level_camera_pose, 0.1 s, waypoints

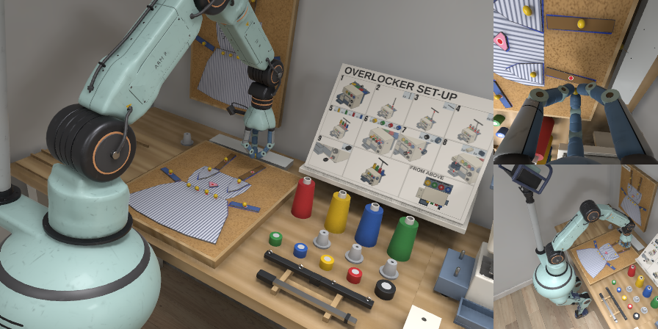R 83 603 1146, -1 100 0, 79 0 61, 6, tips 0 -11 146, 9 5 146, -9 5 146. Base. Camera 668, 5 49 87, 100 -9 0
R521651536499600500579500561006t500500500i500500500m500500500 B500500500

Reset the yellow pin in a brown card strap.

R521650537500600500563500578000t500507496i491494495m509495496
